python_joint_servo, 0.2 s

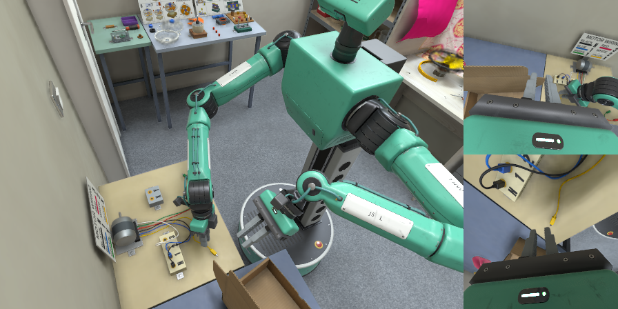R joints 69 -1 -88 68 73 -66 -70, 603 187 102, 6 32 -95, -65 -71 -28, 16. L joints 117 77 -112 134 51 -64 -111, 558 342 382, 77 0 -64, 1 -100 1, 17. Torso joints 720. Base. Camera 750 586 1034, -32 -58 -75, -90 43 5
right.servo_j([1.212, -0.023, -1.530, 1.191, 1.277, -1.156, -1.221])
right.gripper.move(0.016)
left.servo_j([2.038, 1.340, -1.956, 2.345, 0.893, -1.118, -1.941])
left.gripper.move(0.017)
torso.move(0.720)
base.move(0.000, 0.000, 0.000)

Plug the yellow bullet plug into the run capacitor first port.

right.servo_j([1.175, -0.012, -1.476, 1.172, 1.345, -1.160, -1.186])
